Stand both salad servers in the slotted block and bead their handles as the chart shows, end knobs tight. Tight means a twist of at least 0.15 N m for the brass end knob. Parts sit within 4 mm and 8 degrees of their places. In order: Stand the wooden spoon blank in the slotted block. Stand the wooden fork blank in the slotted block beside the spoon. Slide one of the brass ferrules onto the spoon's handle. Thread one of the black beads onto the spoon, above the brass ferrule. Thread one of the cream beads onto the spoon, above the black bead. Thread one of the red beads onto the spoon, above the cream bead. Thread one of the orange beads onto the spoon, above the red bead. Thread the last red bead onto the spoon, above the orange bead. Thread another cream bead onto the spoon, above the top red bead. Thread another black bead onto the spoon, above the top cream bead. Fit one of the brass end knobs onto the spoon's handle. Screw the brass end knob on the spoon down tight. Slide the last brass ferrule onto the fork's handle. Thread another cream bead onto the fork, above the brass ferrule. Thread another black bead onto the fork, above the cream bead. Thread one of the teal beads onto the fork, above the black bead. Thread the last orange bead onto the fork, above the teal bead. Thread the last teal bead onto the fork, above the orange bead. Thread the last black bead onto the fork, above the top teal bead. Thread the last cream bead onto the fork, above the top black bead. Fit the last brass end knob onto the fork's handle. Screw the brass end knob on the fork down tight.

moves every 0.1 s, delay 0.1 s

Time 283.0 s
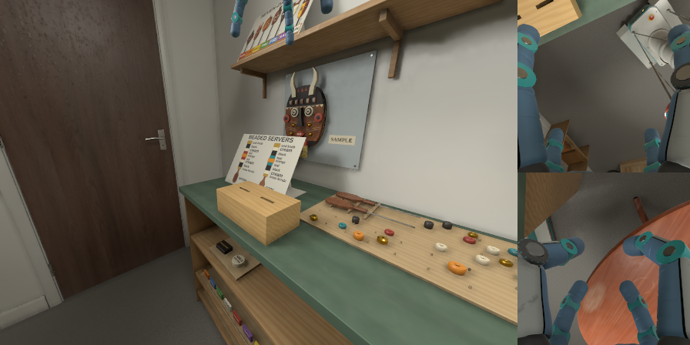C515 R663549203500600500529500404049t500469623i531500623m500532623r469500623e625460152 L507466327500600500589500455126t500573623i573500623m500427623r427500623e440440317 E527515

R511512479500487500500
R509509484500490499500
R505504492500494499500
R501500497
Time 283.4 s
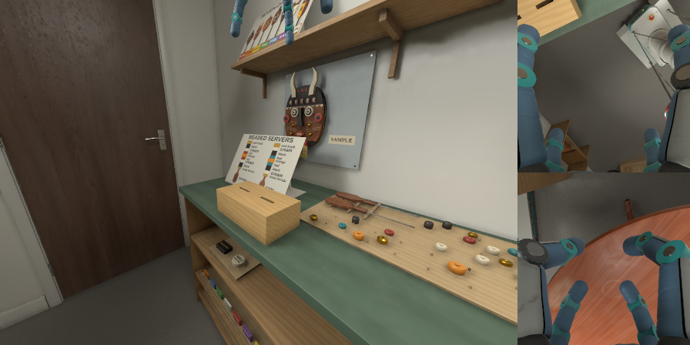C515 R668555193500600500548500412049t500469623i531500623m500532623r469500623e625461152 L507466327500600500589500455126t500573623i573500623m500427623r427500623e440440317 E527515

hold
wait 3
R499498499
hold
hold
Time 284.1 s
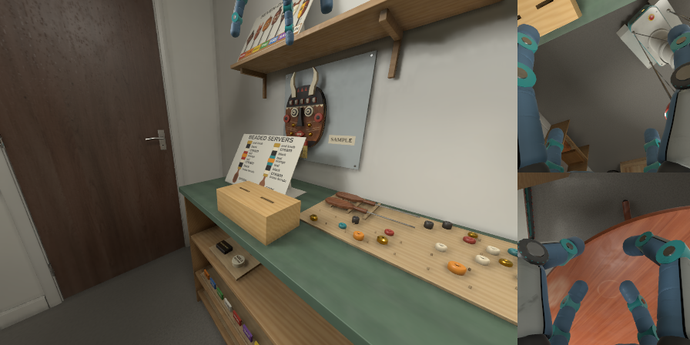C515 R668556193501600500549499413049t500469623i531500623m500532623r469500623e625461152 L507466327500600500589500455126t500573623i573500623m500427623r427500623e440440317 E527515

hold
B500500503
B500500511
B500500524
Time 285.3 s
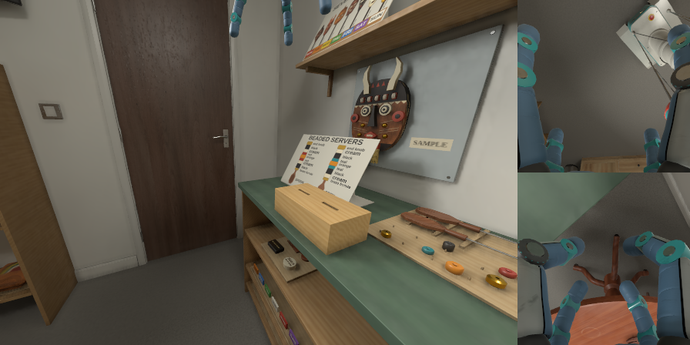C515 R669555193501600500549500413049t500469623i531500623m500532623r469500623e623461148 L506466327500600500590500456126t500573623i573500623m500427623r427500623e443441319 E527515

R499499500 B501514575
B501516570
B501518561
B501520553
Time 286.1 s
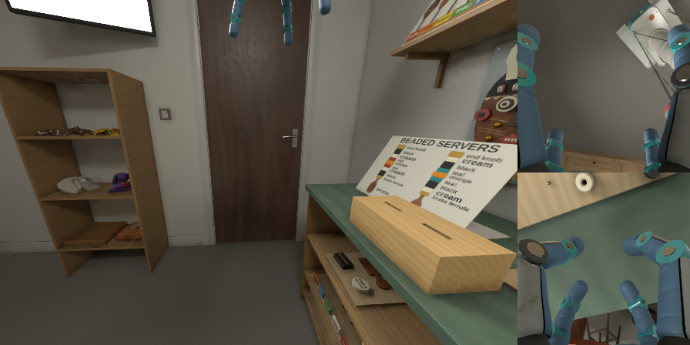C515 R668556193501600500549499413049t500469623i531500623m500532623r469500623e624461151 L506466327500600499590500456126t500573623i573500623m500427623r427500623e441441317 E527515

B503527510
B512527523
B524528527
B532527533
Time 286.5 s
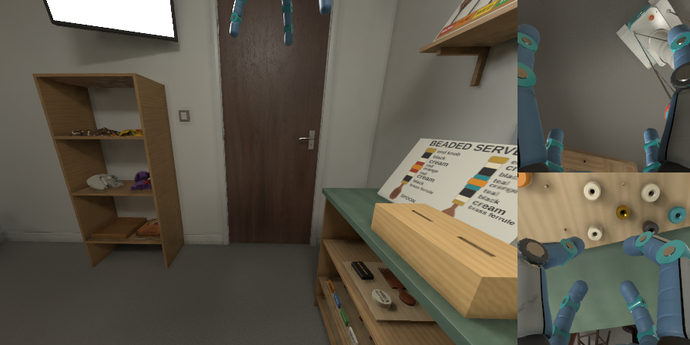C515 R668555193501600500549500413049t500469623i531500623m500532623r469500623e624461149 L506465327500600500590500456126t500573623i573500623m500427623r427500623e442441317 E527515

B538526541
B540527544
L498499500 B538529540
B532529532
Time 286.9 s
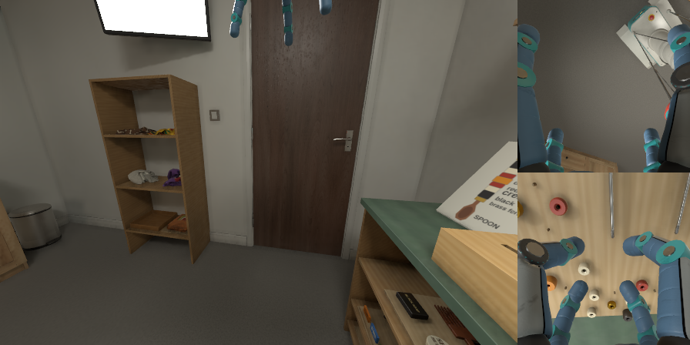C515 R668555193501600500550499413049t500469623i531500623m500532623r469500623e625461152 L506466327500600499590500456126t500573623i573500623m500427623r427500623e440441317 E527515

B523531517
L500497496 B512532497
R498498495501500500500
L499497496
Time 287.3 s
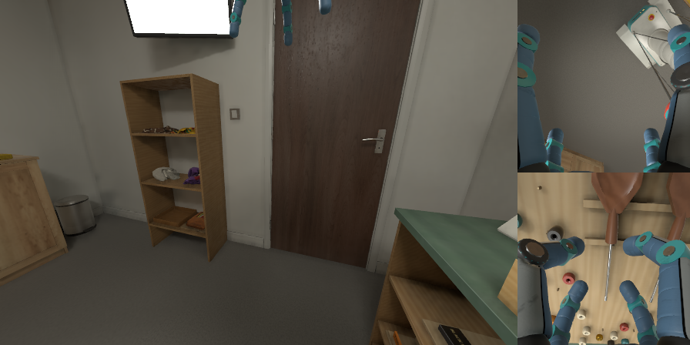C516 R668555193500600500550499413049t500469623i531500623m500532623r469500623e625460151 L506466327500600499590500456126t500573623i573500623m500427623r427500623e440440316 E527515

L500498497500501500500
hold
hold
hold
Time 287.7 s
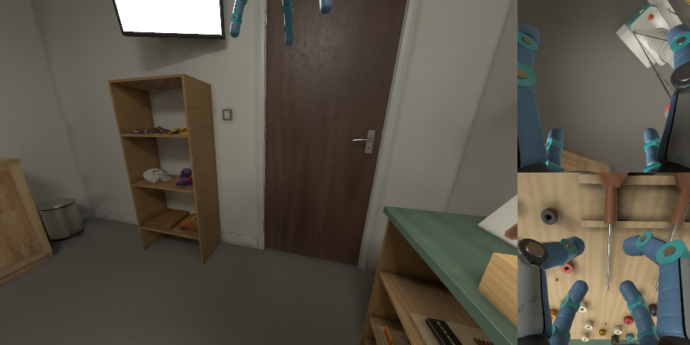C515 R668555193500600500550500413049t500469623i531500623m500532623r469500623e625460151 L506466327500600499589500455126t500573623i573500623m500427623r427500623e440440317 E527515

hold
hold
hold
B500500500
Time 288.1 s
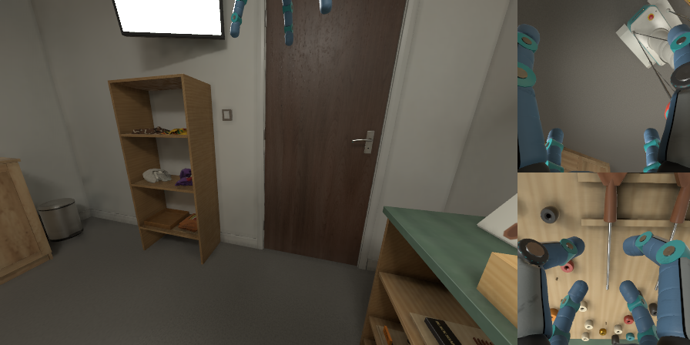C515 R668555193501600500550500413049t500469623i531500623m500532623r469500623e625461152 L506466327500600499589500455126t500573623i573500623m500427623r427500623e440441317 E527515

E492501
E471504
R499498503500499500500 L496498498 E441508
R498497502 L494497496 E409513
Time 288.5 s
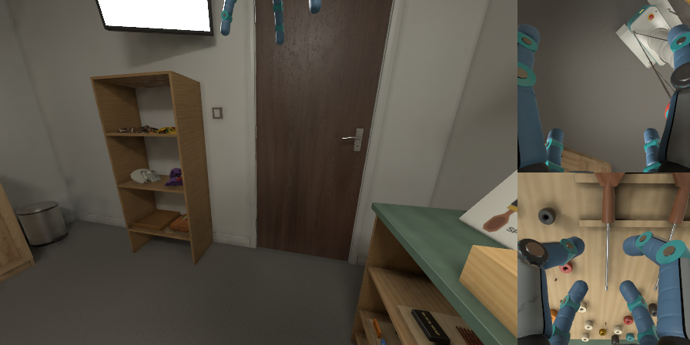C516 R670555203500600500555500417049t500469623i531500623m500532623r469500623e629460159 L500466328500600499592500461126t500573623i573500623m500427623r427500623e434440313 E523516

R500499501 L498499499500499500500 E381517
R501500499 L502500501 E360519
R500499498 L502499501500500500500 E349521
R500498497 E349521
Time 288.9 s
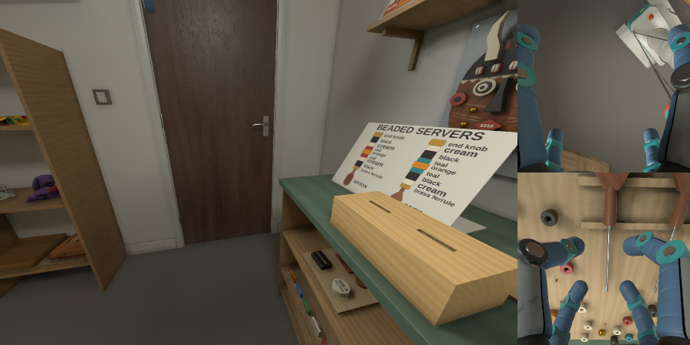C520 R658554290500600500589500455049t500469623i531500623m500532623r469500623e645459232 L449464314500600499599500511126t500573623i573500623m500427623r427500623e399439270 E494520

R501498497500501500500 E359519
R501499498 E379516
R501499499 L501499500 E408512
E443508
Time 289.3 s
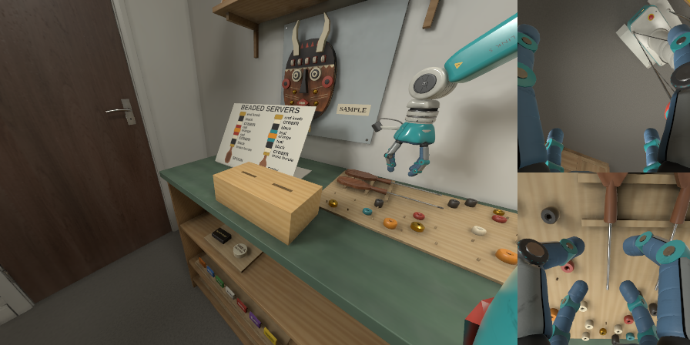C525 R589551372500600500599500516049t500469623i531500623m500532623r469500623e612456317 L406461267501600500573500568126t500573623i573500623m500427623r427500623e393436201 E457525

hold
hold
hold
hold
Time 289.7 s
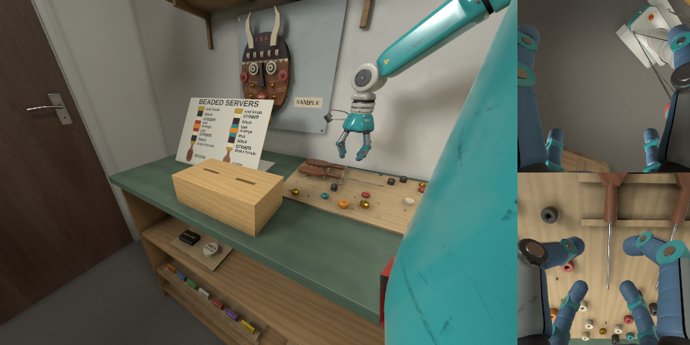C526 R574551380500600500597500525049t500469623i531500623m500532623r469500623e603456327 L403461258501600500566500575126t500573623i573500623m500427623r427500623e395436191 E451526

hold
hold
R508506496t500502500i498500500m500498500r502500500
R516513493t500510500i489500500m500490500r511500500
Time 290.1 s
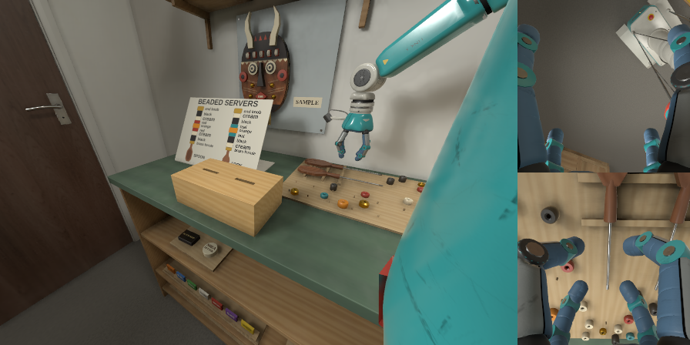C526 R574551380500600500597500526049t500469623i531500623m500532623r469500623e602456327 L402461258501600500566500575126t500573623i573500623m500427623r427500623e396436191 E451526

R523518490t500511500m500489500r512500500
R526522488500501501500t500503499i496500499m500496499r504500499
R525526488t500506498i490500497m500490497r510500497
R522527490t500501500i499500500m500499500r501500500
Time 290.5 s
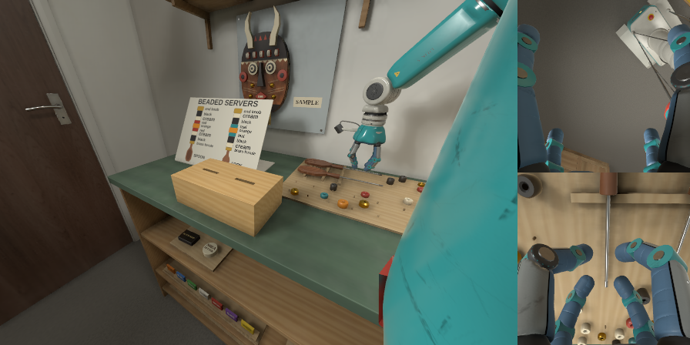C526 R585562375499600500597501525032t500477622i522500622m500523622r478500622e603457327 L402461258501600500566500575126t500573623i573500623m500427623r427500623e395436191 E451526

R515526494t500504500i495500499m500495499r506500499
R508524497t500505498i493500497m500493497r508500497
R504519498t500499500i500500501m500500501r500500501
R502513499t500502499i497500499m500497499r503500499
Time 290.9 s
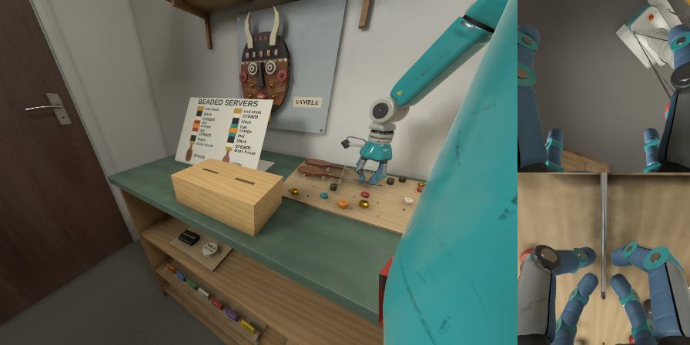C526 R590572373500600500597500525021t500482621i516500621m500517621r485500621e601460330 L402461258501600500566500575126t500573623i573500623m500427623r427500623e396436191 E451526

R500506500t500498502i503500502m500503502r497500502
Rt500503500i497500499m500497499r504500499
R500499499t500506498i492500497m500492497r508500497
Rt500498501i503500501m500502501r496500501
